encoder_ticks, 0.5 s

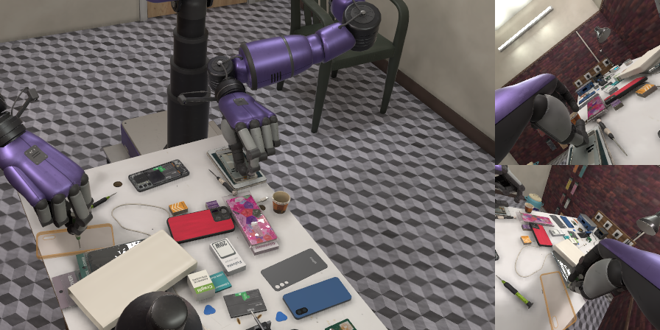R joints 94 78 -100 88 115 -42 -32, 784 -660 103, 6 10 -99, 86 50 11, 0, tips 25 73 217, 42 93 220, 10 94 219, -18 75 98, -39 74 89. L joints 77 2 -106 99 -5 -93 104, 764 -168 59, 62 -6 -78, -78 8 -62, 13, tips 30 -54 196, 30 -110 198, 11 -76 129, -17 -70 116, -37 -68 104. Torso joints 398. Camera 1810 -852 1126, -65 42 -64, 48 87 8
3120,2934,916,3053,3351,1575,1689,0,25,73,217,42,93,220,10,94,219,-18,75,98,-39,74,89,2926,2066,844,3179,1990,986,3228,13,30,-54,196,30,-110,198,11,-76,129,-17,-70,116,-37,-68,104,398

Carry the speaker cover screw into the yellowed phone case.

3116,2922,921,3036,3351,1577,1685,0,27,79,215,41,87,218,10,92,218,-17,75,98,-38,73,90,2926,2066,844,3179,1990,986,3228,13,30,-54,196,30,-109,198,11,-76,130,-18,-70,116,-37,-68,104,398
